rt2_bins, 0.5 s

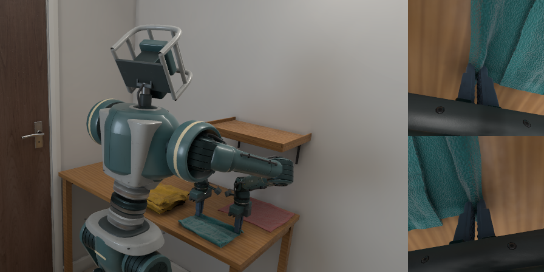R 459 -135 24, 0 1 -100, 100 4 0, 6. L 444 75 23, 2 1 -100, -100 -4 -2, 6. Base. Camera -679 -835 754, 75 62 -24, 65 -76 8

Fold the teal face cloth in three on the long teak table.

0 105 126 153 127 109 128 238 109 127 152 129 108 128 238 128 128 128
